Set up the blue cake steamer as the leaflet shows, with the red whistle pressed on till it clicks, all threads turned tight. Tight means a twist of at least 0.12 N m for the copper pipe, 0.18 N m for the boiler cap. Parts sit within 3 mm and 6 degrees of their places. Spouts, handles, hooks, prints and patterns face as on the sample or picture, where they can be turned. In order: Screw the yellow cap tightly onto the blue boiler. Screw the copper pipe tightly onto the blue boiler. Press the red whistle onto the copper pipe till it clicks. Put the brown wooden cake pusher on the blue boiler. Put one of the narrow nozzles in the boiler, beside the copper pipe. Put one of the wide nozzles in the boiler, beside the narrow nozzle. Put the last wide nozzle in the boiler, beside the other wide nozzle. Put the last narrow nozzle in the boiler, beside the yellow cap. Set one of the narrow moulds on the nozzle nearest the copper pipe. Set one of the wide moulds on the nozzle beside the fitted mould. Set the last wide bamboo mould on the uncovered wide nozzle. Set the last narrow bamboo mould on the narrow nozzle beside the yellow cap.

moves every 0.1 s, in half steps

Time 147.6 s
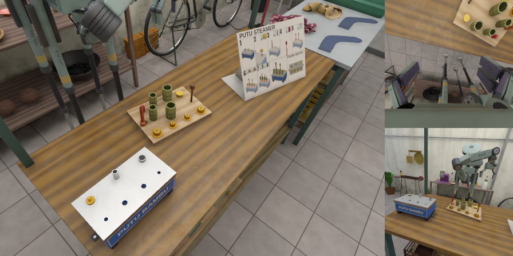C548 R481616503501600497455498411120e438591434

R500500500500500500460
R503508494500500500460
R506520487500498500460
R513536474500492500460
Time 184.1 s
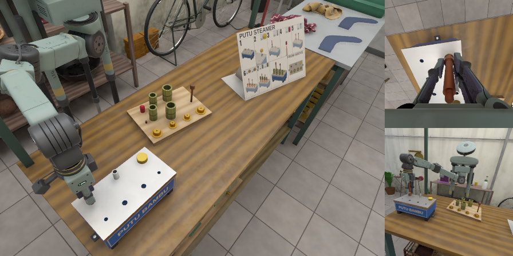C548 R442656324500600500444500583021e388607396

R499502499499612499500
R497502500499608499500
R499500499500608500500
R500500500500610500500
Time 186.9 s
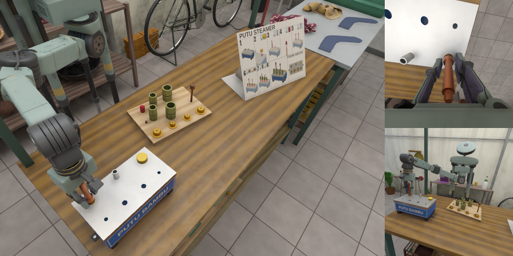C548 R441656324500600500456500410029e387611395

R500500500500392500500
R500500500500394500500
R500500500500394500500
R500500500499392501500
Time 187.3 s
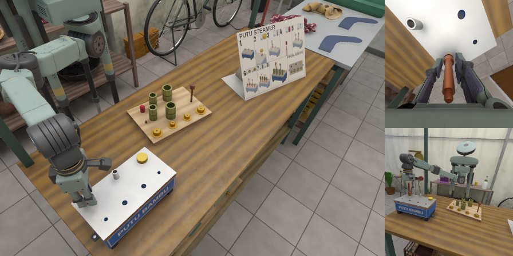C548 R441656324500600499535499406029e387612395

R500500500499390501500
R500500500500394500500
R500500500501394501500
R500502500501394501500
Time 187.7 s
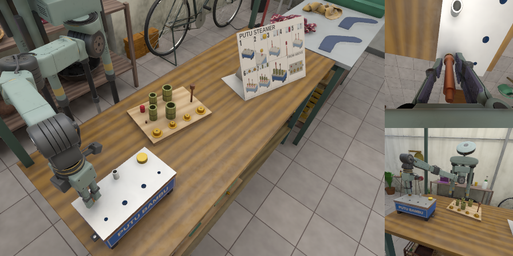C548 R441656324500600500592500460029e387614394

R501500501500392500500
R500500500500392500500
R500500500499398501490
R500500500500432500500
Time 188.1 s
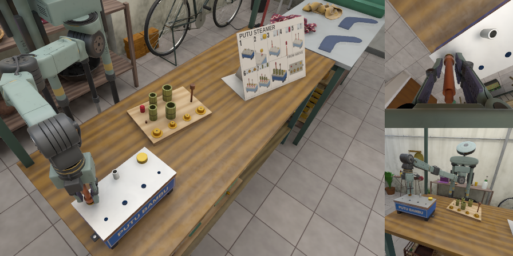C548 R442656324500600499594500534026e387615394

R500500500500474500500
R500500500500534500500
R500500500500584500500
R500500500500606500495
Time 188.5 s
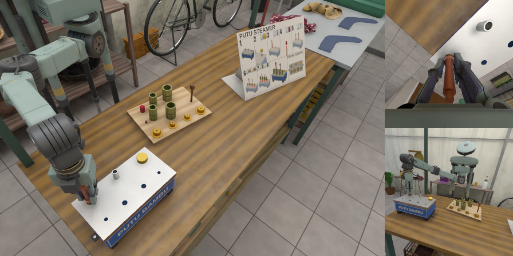C548 R441656324500600500600500499022e387614394

R500500500500612500500
R500500500500608500500
R501500499500610500500
R501500499499612499500
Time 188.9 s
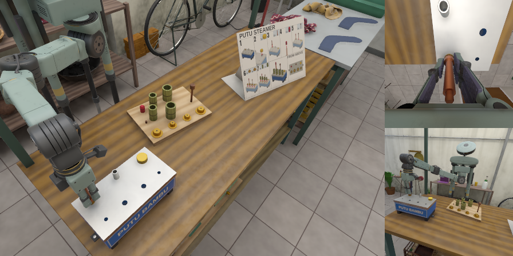C548 R441656324500600500567500426021e387613394

R501500499499612499500
R500500497499608499500
R500500497499610499500
R500500497499612499500
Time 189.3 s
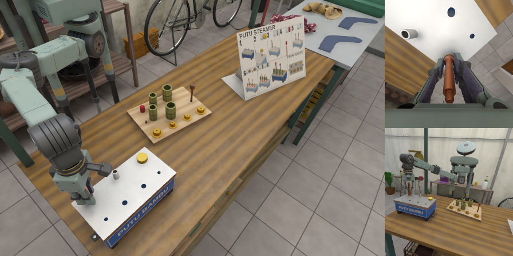C548 R442656324500600500491500400021e387612395

R500500497499610499500
R499500499499608499500
R499500499500610500500
R499500499500612500500
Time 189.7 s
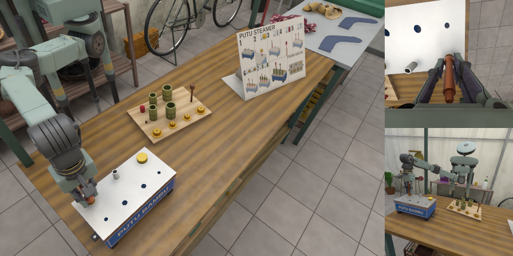C548 R442656324500600500420500439021e387610395

R499500499500610500500
R499500499500610500500
R499500499500612500500
R499500499500612500500
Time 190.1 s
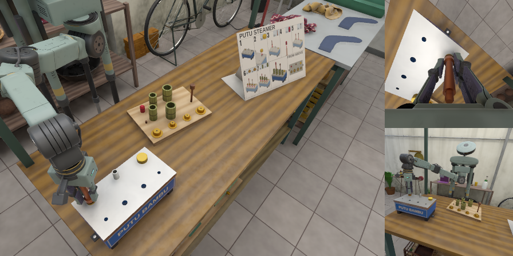C548 R442656324500600500401500517021e387609396

R499500499500610500500
R499500499500612500500
R499500499500610500500
R497500500500610500500
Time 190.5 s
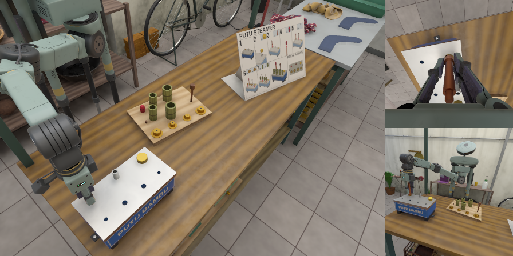C548 R442656324500600500446500584021e388607396

R497500500500610500500
R499500501500612500500
R500500500500612500500
R500500500500612500500
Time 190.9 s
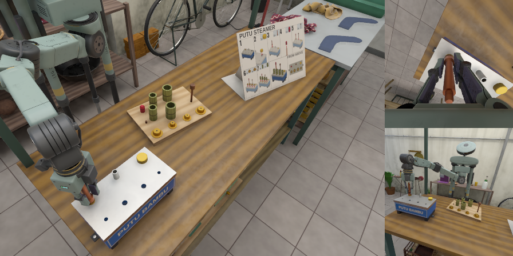C548 R441656324500600500526500597021e388604397

R500500500500602500500
R500500500500564500500
R500500500500524500500
hold
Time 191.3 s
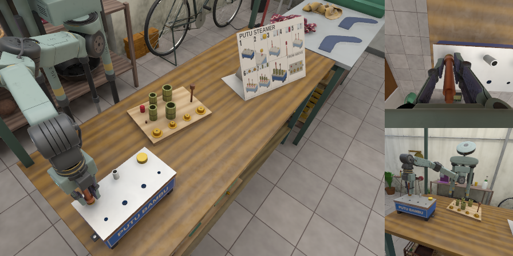C548 R441656324500600500561500579021e389603398

hold
R500500500500496500510
R500500500500486500507
R500500500500450500500
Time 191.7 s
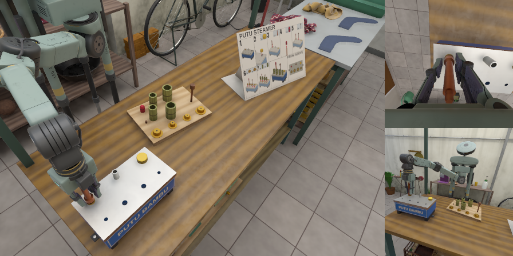C548 R441656324500600500554500584029e389603398

R500500500500412500500
R500500500500394500500
R500500500500392500500
R500502500499394501500
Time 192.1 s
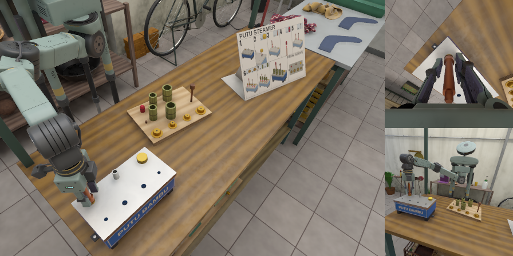C548 R441656324500600500480500598029e388605397

R500500500499392501500
R500500500500392500500
R500500500500392500500
R500500500500392500500
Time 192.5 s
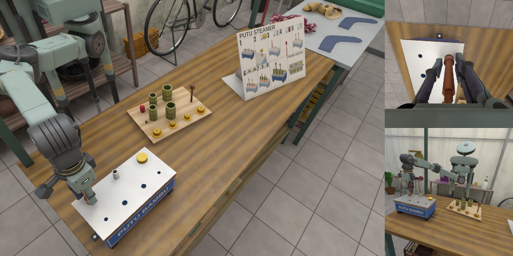C548 R442656324500600499415501552029e387607396

R500500500500394500500
R500500500499394501500
R500500500499394501500
R500500500501394501500
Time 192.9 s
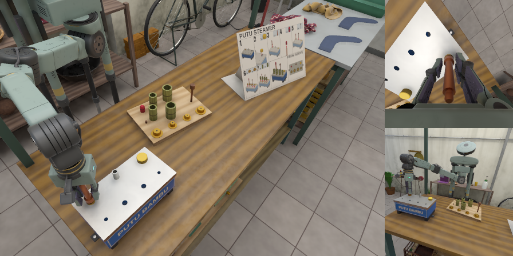C548 R441656324500600499403500476029e387609396

R499502499501392501500
R500500500500390500500
R500500500500394500500
R500500500500394500500
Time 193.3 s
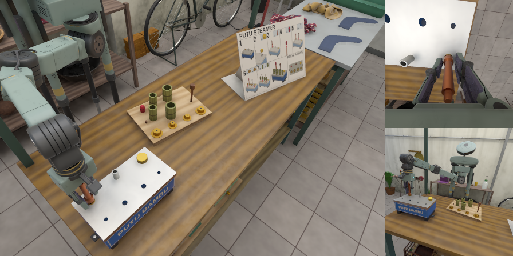C548 R441656324500600500442500418029e387611395

R500500500500392500500
R500500500499392501500
R500500500499392501500
R500500500500394500500
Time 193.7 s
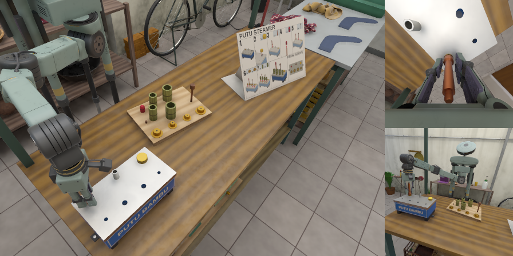C548 R441656324500600499529499404029e387612395

R500500500500394500500
R500500500500392500500
R500500500501394501500
R500500500500392503500
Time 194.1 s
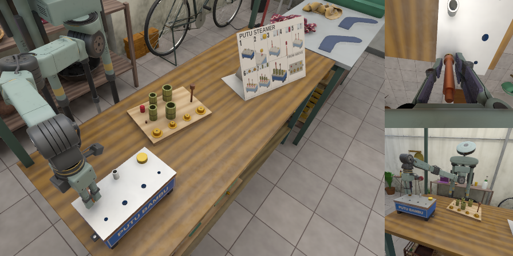C548 R441656324500600500589500455029e387614394

R500500500499392501500
R500500500500392500500
R500500500500400500490
R501500501500432500500
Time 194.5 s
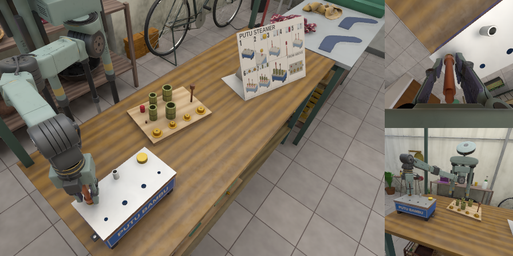C548 R441656324500600499596500528029e387615394

R500500500
R500500500500532500500
R500500500500584500500
R500500500500604500500
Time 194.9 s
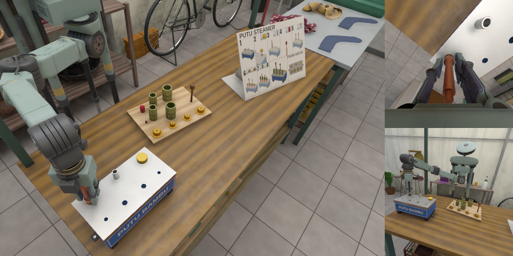C548 R441656324500600499600500494025e387614394

R500500500500608500500
R500500500500610500500
R500500500499610499500
R500500500499608499495
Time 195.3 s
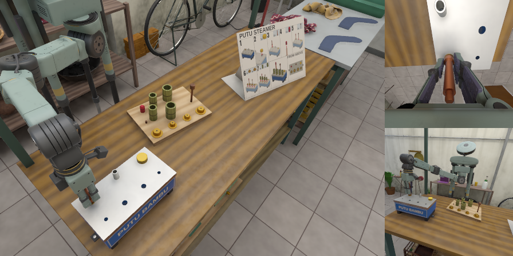C548 R441656324500600499564499423022e387613394

R500500500501610499500
R501500499501608499500
R501500499499606499500
R501500499499610499500
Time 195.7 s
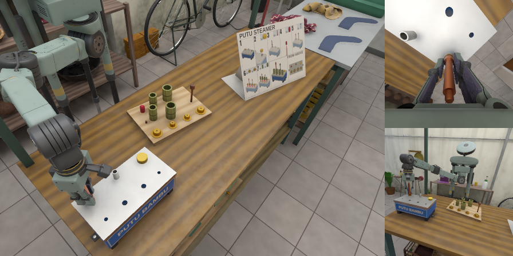C548 R441656324500600500488500401022e387612395

R501500499500608500500
R500500497500610500500
R500500497500608500500
R500500497499608499500
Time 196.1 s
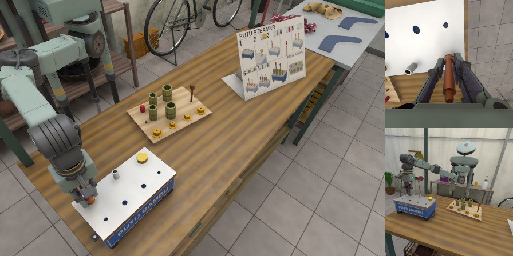C548 R442656324500600500425500434022e387610395

R500500497499608499500
R499500499500610500500
R499500499500610500500
R499500499500608500500
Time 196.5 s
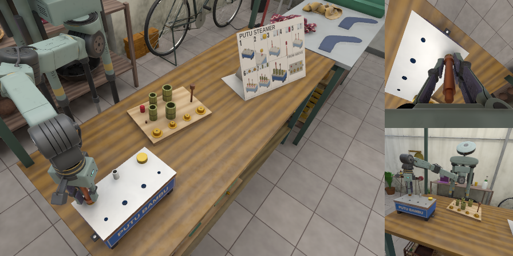C548 R442656324500600500402500520022e387608396

R499500499500608500500e499500501
R499500499500608500500
R499500499500608500500
R499500499500608500500
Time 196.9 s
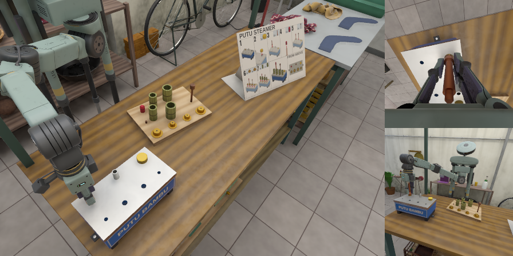C548 R442656324500600500448500585022e388608396

R499500499500608500500
R499500499500608500500
R497500500500608500500
R497500500500610500500
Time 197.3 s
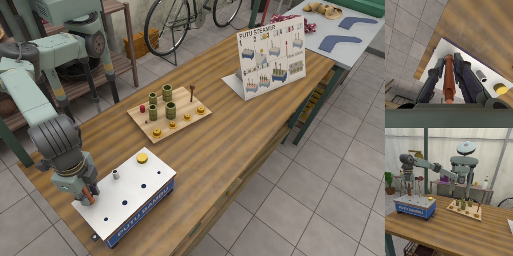C548 R442656324500600500527500596022e388605397

R497500500500602500500
R500500500500562500500
R500500500500522500500
hold
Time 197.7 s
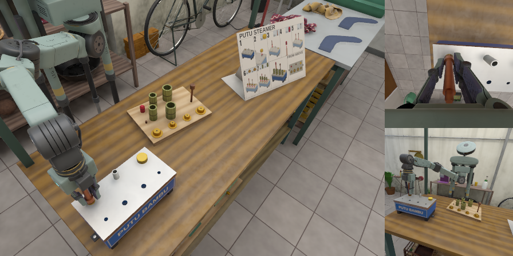C548 R442656324500600500561500579022e388604397

hold
R499500501500496500510
R500500500500486500507
R500500500499450501500
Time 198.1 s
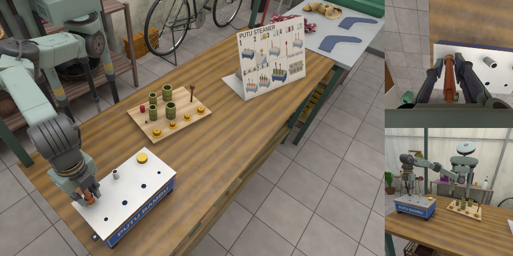C548 R441656324500600500553500585029e388604397

R500500500499412501500
R500500500500394500500
R500500500500390500500
R500500500500392500500
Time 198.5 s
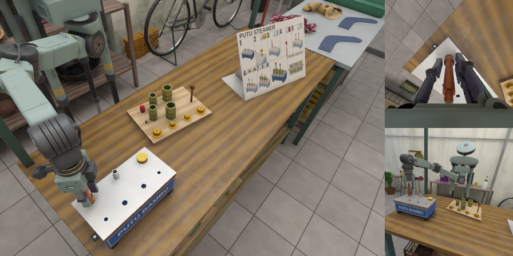C548 R441656324500600499477501597029e387606396

R500500500500394500500
R500502500499392501500
R500500500499392501500
R500500500501390501500
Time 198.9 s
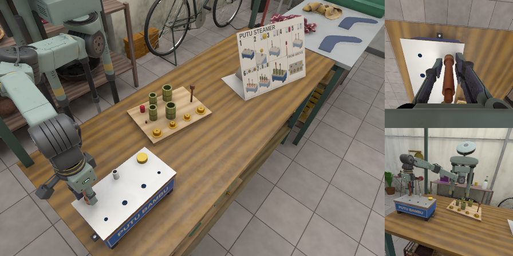C548 R441656324500600499414501550029e387608396

R499500499501390501500
R500500500500392500500
R500500500500390500500
R500500500500392500500
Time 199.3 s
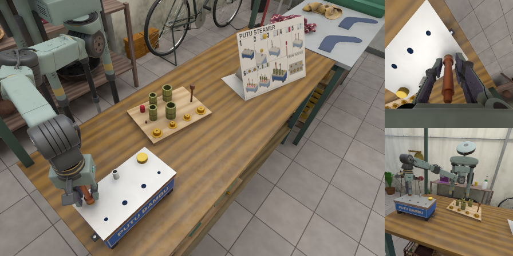C548 R441656324500600500404500472029e387610395

R501500501500392500500
R500500500499390501500
R500500500499392501500
R500500500500390500500
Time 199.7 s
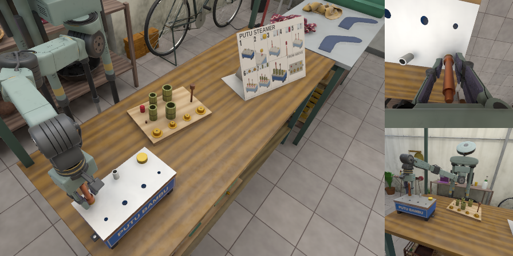C548 R442656324500600499455499410029e387612395

R500500500500392500500
R500500500500390500500
R500500500500392500500
R500500500501392501500
